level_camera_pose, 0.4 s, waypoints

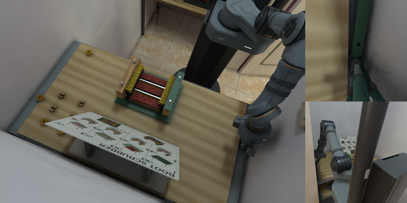R 443 823 166, 23 95 -19, 90 -14 41, 4. Base. Camera 838, 5 91 41, 100 -5 0
R611706291523595481590486541004 B500500500

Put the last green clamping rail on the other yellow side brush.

R612706294523595481590486541007
